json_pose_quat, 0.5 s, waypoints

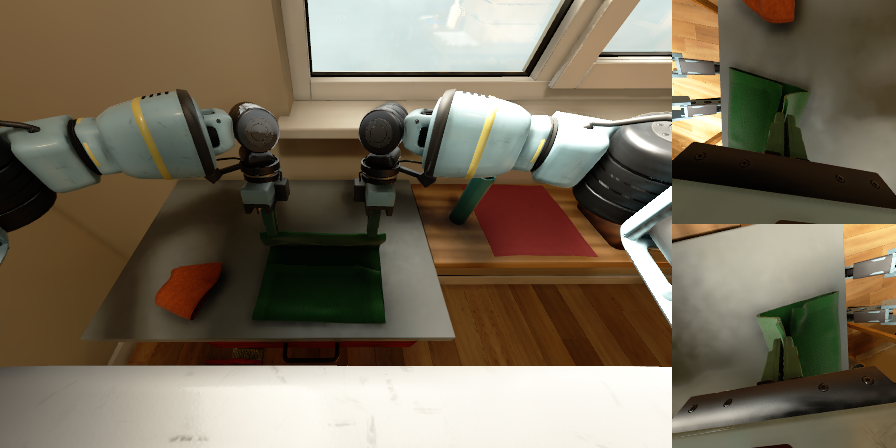R 476 -78 250, -28 1 -96, -96 4 28, 2. L 481 139 250, -28 1 -96, 96 -3 -28, 3. Base. Head 0 52. Camera 178 0 652, 62 0 -79, 0 -100 0
{"right": {"position": [0.476, -0.078, 0.250], "rotation": [0.097, 0.685, -0.715, -0.100], "gripper": 0.002}, "left": {"position": [0.481, 0.139, 0.250], "rotation": [0.103, -0.709, -0.691, 0.097], "gripper": 0.003}, "base": [0.000, 0.000, 0.000], "head": [0.000, 0.907]}

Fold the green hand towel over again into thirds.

{"right": {"position": [0.388, -0.076, 0.225], "rotation": [0.154, 0.677, -0.702, -0.157], "gripper": 0.000}, "left": {"position": [0.392, 0.141, 0.224], "rotation": [0.162, -0.696, -0.683, 0.154], "gripper": 0.000}, "head": [0.002, 0.908]}
